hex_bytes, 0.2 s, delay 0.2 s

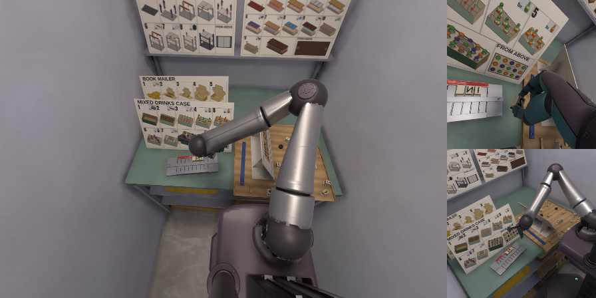R -50 678 407, -1 100 -6, 41 6 91, 9, tips 16 30 124, 15 63 125, 6 45 63, -10 43 55, -22 42 51. Base. Head 3 57. Camera 842, 0 84 54, 100 0 0

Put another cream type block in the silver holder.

A008359058417CB670FFF800800800800800800800800800800800800800800800800800800800800
